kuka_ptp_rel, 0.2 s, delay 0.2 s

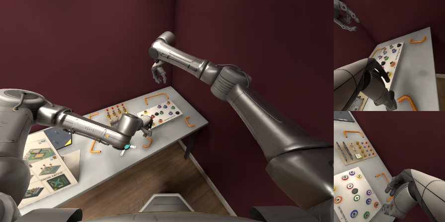R joints 82 19 -57 65 68 -82 7, 762 27 1062, -10 -30 -95, 63 72 -29, 29, tips 15 28 134, 26 73 136, 7 73 135, -11 44 71. L joints 68 55 -104 133 15 -68 100, 506 107 882, 0 0 -100, -96 29 0, 13, tips 16 -29 122, 18 -71 123, 6 -47 80, -11 -43 71. Torso joints 759. Base. Camera 136 1 1457, 68 -1 -73, -1 -100 0

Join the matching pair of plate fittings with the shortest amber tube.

L: PTP_REL {A1 -1.88, A2 -0.02, A3 -0.17, A4 -1.43, A5 -1.91, A6 1.03, A7 -0.10}
L: GRIP(10.5)
L: SET_thumb({thumb_x 0.3, thumb_y -0.3, thumb_z 0.6})
L: SET_index({index_x 0.1, index_y -0.6, index_z 0.1})
L: SET_middle({middle_x -0.7, middle_y 0.1, middle_z -0.2})
L: SET_ring({ring_x 0.0, ring_y 0.0, ring_z -0.2})
